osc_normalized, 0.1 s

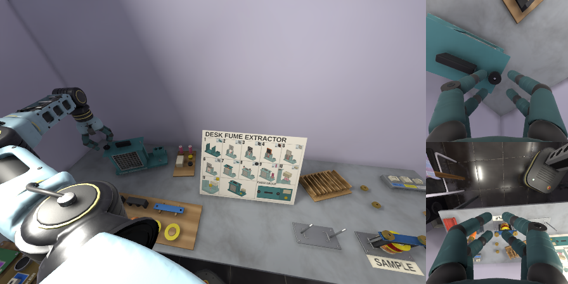R 432 -496 323, 0 0 -100, -41 91 0, 15, tips 19 -16 131, 19 16 131, -19 16 131, -19 -15 131. L 211 744 188, 0 0 -100, -97 24 0, 33, tips 18 25 132, 19 -25 131, -19 -24 131, -19 25 131. Base. Head 36 42. Camera 119 50 629, 60 44 -67, 59 -81 0

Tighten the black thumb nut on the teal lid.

[0.000, 0.000, 0.000, 0.000, 0.000, 0.000, 0.72, 0.000, 0.000, 0.000, 0.000, 0.000, 0.000, 0.000, 0.000, 0.000, 0.000, 0.000, 0.000, -0.010, 0.001, 0.001, -0.001, 0.002, 0.305, 0.40, 0.000, 0.000, 0.000, 0.000, 0.000, 0.000, 0.000, 0.000, 0.000, 0.000, 0.000, 0.000, 0.000, 0.000, 0.000, 0.000, 0.000]
